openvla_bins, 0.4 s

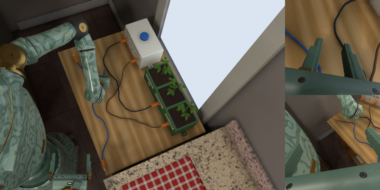R -256 225 1088, -10 -78 62, 97 7 24, 110. L -212 -114 1513, -1 -54 84, 99 8 6, 34. Base. Camera 1460, 9 -36 -93

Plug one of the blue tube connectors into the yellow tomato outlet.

128 128 128 128 128 128 255 73 98 143 133 108 76 79 128 128 128
